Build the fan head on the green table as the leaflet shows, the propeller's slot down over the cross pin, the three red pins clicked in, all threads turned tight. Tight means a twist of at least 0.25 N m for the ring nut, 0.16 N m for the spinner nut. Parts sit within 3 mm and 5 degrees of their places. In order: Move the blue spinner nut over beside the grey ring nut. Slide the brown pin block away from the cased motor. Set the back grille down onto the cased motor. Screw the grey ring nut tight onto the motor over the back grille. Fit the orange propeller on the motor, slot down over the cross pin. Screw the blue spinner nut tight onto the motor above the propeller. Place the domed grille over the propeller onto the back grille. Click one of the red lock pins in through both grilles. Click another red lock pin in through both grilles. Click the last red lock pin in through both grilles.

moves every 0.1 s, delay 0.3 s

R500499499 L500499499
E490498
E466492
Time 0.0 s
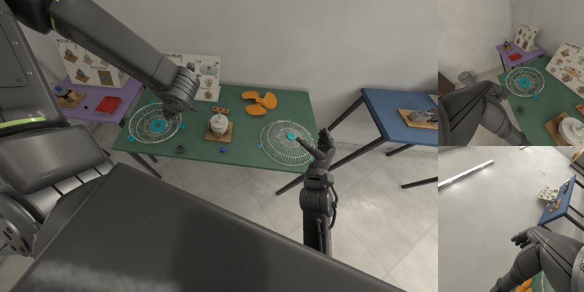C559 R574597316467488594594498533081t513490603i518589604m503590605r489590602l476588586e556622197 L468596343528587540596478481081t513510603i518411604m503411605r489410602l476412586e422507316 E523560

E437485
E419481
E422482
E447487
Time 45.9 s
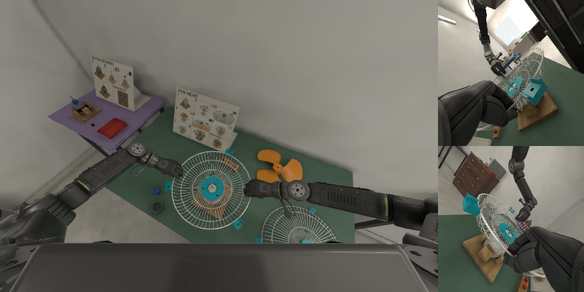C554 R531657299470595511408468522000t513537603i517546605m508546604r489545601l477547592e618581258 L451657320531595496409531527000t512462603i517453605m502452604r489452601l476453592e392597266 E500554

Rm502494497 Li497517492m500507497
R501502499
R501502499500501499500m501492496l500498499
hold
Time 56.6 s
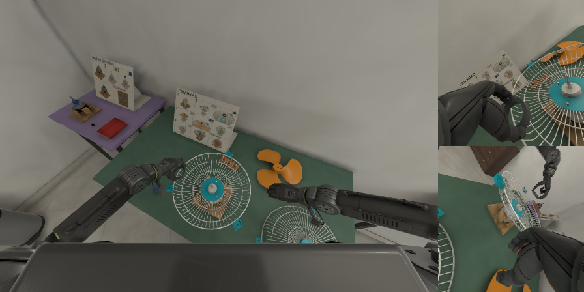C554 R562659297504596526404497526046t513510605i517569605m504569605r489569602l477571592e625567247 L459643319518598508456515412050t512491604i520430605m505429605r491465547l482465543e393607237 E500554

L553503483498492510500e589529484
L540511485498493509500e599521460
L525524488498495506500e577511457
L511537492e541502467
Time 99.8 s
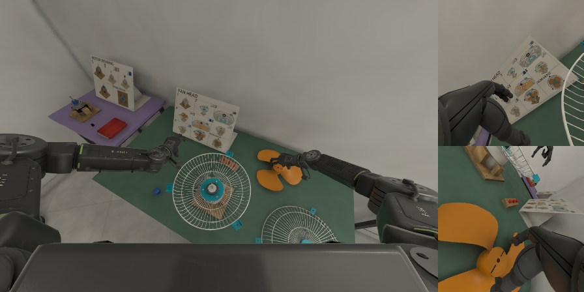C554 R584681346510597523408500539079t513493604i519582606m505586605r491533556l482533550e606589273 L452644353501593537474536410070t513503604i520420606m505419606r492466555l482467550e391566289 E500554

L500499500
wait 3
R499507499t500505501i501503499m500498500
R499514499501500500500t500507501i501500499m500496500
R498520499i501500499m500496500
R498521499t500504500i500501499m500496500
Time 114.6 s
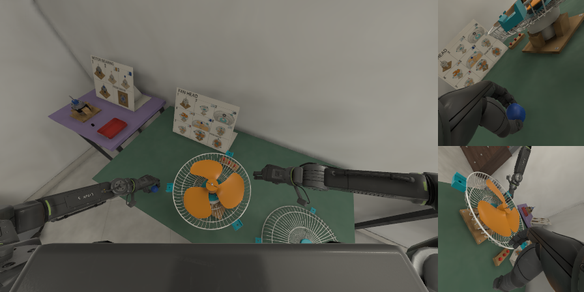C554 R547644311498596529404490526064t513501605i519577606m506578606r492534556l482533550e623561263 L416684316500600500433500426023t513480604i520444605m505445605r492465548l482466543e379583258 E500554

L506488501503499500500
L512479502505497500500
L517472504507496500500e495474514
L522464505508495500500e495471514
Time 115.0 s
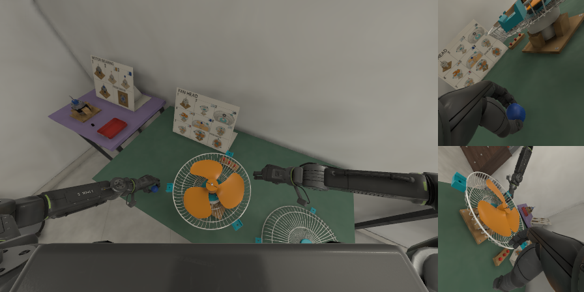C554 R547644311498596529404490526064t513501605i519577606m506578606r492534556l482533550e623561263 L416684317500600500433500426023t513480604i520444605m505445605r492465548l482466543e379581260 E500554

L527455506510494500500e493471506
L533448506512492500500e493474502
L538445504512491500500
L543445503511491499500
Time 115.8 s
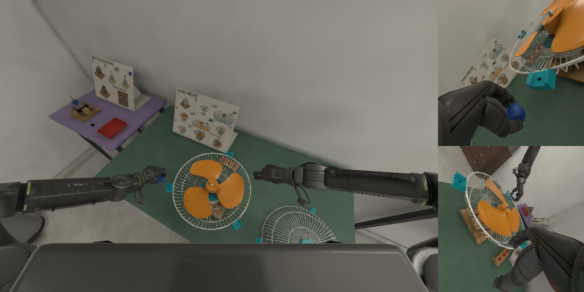C554 R547644311498596529404490526064t513501605i519577606m506578606r492534556l482533550e623561263 L432659321499598520443515420023t513480604i520444605m505445605r492465548l482466543e375566265 E500554

L566475488495491496500
L568483486491491496500
L570489484489491497500t501473491i498516495r500499499l500499499e546520555
L570493482487491498500e556521556
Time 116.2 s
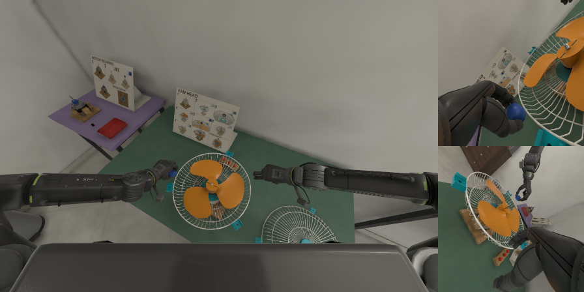C554 R547644311498596529404490526064t513501605i519577606m506578606r492534556l482533550e623561263 L450646320500597523452521415023t513480604i520444605m505445605r492465548l482466543e378566271 E500554

R500499499 L570497481487491500500e565519556
L563502483488492501500e566518547
L549510486491494501500e554517532
L532515490494496501500
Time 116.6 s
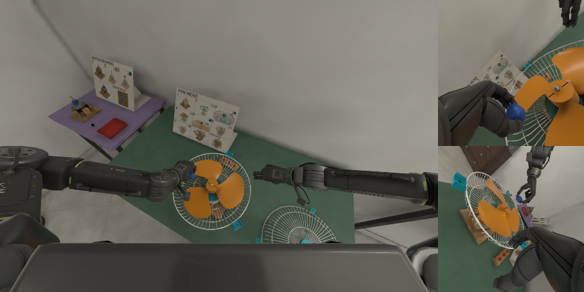C554 R547644311498596529404490526064t513501605i519577606m506578606r492534556l482533550e622561263 L472641315502599513462513408023t512480604i520444605m505445605r492465547l482465543e392572288 E500554

L516512494
hold
Lt504473491r500499500
hold
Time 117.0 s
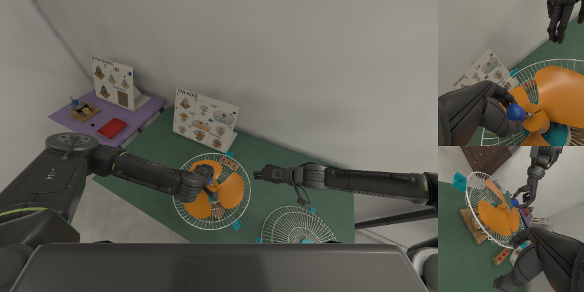C554 R547644311498596529404490526064t513501605i519577606m506578606r492534556l482533550e622561263 L489644310500600502469501405023t511481604i520444605m505445605r492465547l482465543e409578300 E500554

hold
hold
hold
hold
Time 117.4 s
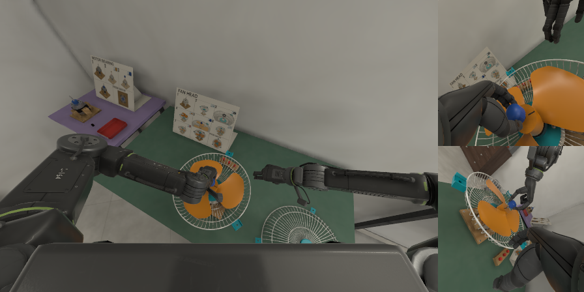C554 R547644311498596529404490526064t513501605i519577606m506578606r492534556l482533550e622561263 L491646310500600500470500405023t512481604i520444605m505445605r492464547l482465543e412579300 E500554

L498500499
hold
hold
hold
hold
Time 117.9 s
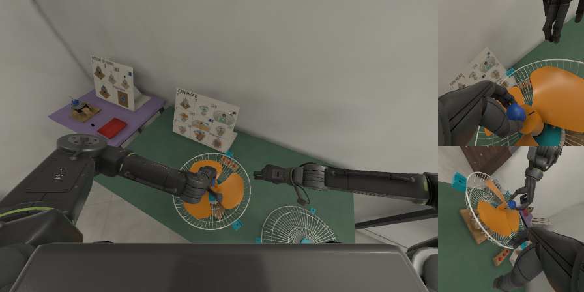C554 R547644311498596529404490526064t513501605i519577606m506578606r492534556l482533550e622561263 L491646310500600500470500405023t512481604i520444605m505445605r492464547l482465543e412579300 E500554

Le506489508
Le515474518
L500499499e522461525
Le530454527
Le534452525
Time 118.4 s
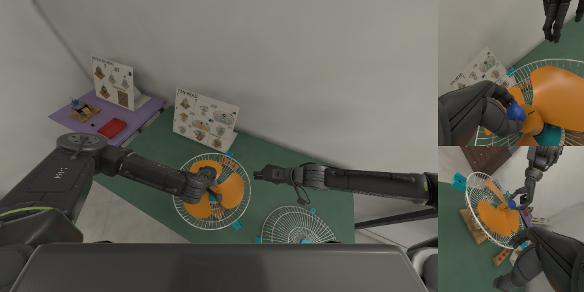C554 R547644311498596529404490526064t513501605i519577606m506578606r492534556l482533550e622561263 L491646310500600500470500405023t512481604i520444605m505445605r492464547l482465543e412579301 E500554

Le537455521
L498499500
Lt504472491
hold
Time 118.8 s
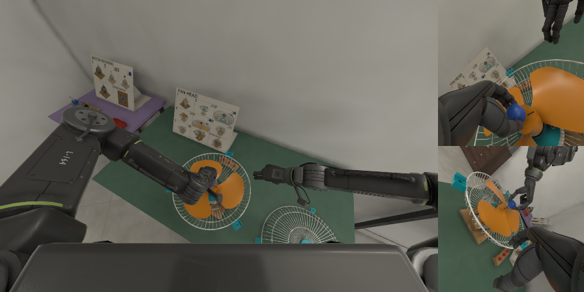C554 R547644311498596529404490526064t513501605i519577606m506578606r492534556l482533550e622561263 L491646309501600501470501405023t512481604i520444605m505445605r492464547l482465543e420566308 E500554

hold
hold
hold
L499503499500499500500
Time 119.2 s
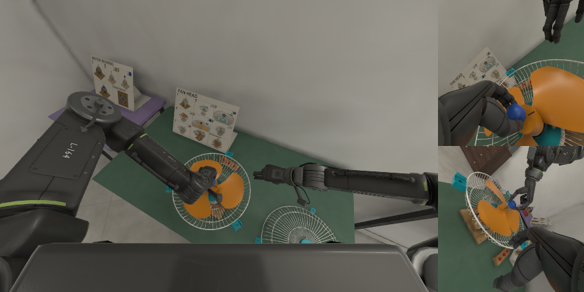C554 R547644311498596529404490526064t513501605i519577606m506578606r492534556l482533550e622561263 L491646310500600500470500405023t513481605i520444605m505445605r492464547l482465543e426559311 E500554

L499507500
L499511500e505507500
L499511499500502500500e503508499
L499508499500512500500e489506496
L500504499500524499500e475504492
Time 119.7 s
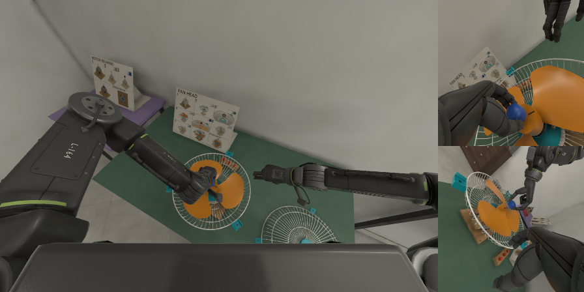C554 R547644311498596529404490526064t513501605i519577606m506578606r492534556l482533550e622561263 L491647310500600500471500404023t513481605i520444605m505445605r492464547l482465543e426559311 E500554

L500502499500540497500e458503485
L500501499501554496500e456495484
L500500499502563495500
L500500499502567495500
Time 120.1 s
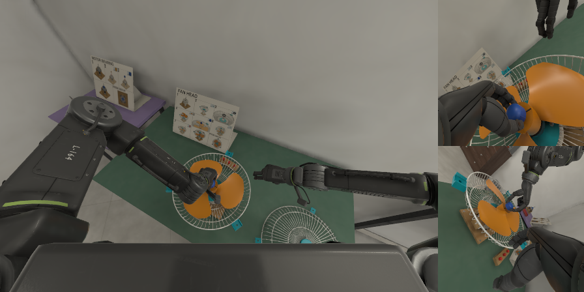C554 R547644311498596529404490526064t513501605i519577606m506578606r492534556l482533550e622561263 L491650310500600500461500408023t514481605i520445605m505446605r492464547l482465543e424561311 E500554

L500500499503568496500t501472490m500511496
L500500498503569497500
L500500498503569498500
L500500498503569499500e535488513
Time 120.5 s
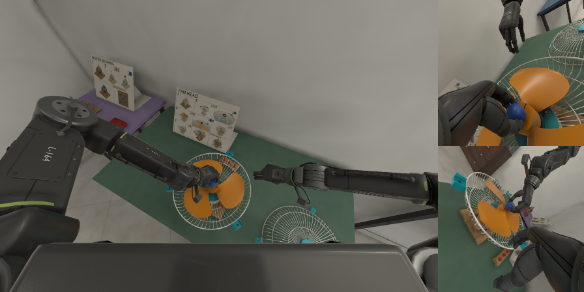C554 R547644311498596529404490526064t513501605i519577606m506578606r492534556l482533550e623561263 L492650310504600500415503448023t514481605i520445605m505446605r492464547l482465543e415557308 E500554

L500500497503569500500
Re500499501 L499500497503569502500e533508509
L499500497503569503500e530522507
L499500497503569504500e525531504
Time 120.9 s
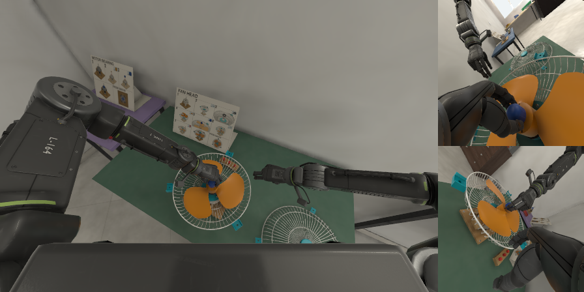C554 R547644311498596529404490526064t513501605i519577606m506578606r492534556l482533550e623561263 L492650310506600500402506521023t514482605i520445605m505446605r492464547l482465543e422549311 E500554

L498501497503569504500e526538502
L498501498502568504500e531536501
L498501499502568503500
L498501499501568502500
